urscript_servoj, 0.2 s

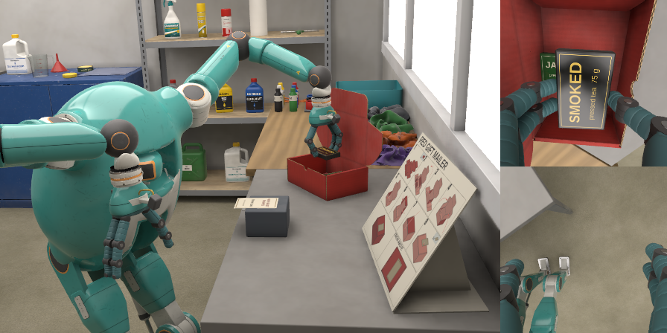R joints 95 99 -63 127 -81 83 -37, 415 -317 953, 12 0 -99, -1 -100 0, 126, tips 0 -75 145, 12 74 147, -12 74 147. L joints 82 128 -78 110 -72 69 -115, 325 569 924, 2 5 -100, -44 -90 -6, 49, tips 0 33 145, 12 -34 146, -12 -34 146. Torso joints 416. Base. Camera 1231 -1042 1463, -57 76 -30, 81 59 -4
servoj([1.6509, 1.7336, -1.1014, 2.2164, -1.4135, 1.4497, -0.6507]) # right
rq_move(0) # right
set_thumb([0.000, -0.075, 0.145]) # right
set_index([0.012, 0.074, 0.147]) # right
set_middle([-0.012, 0.074, 0.147]) # right
servoj([1.4245, 2.2365, -1.3655, 1.9155, -1.2523, 1.2069, -2.0101]) # left
rq_move(155) # left
set_thumb([0.000, 0.033, 0.145]) # left
set_index([0.012, -0.034, 0.146]) # left
set_middle([-0.012, -0.034, 0.146]) # left
set_torso([0.416])
set_base([0.000, 0.000, 0.0000])

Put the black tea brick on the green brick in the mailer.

servoj([1.6515, 1.7314, -1.1017, 2.2152, -1.4141, 1.4507, -0.6499]) # right
set_thumb([0.000, -0.075, 0.146]) # right
servoj([1.3936, 2.2073, -1.4070, 1.9091, -1.2720, 1.1354, -2.0067]) # left
rq_move(184) # left
set_thumb([0.000, 0.016, 0.141]) # left
set_index([0.012, -0.020, 0.144]) # left
set_middle([-0.012, -0.020, 0.144]) # left
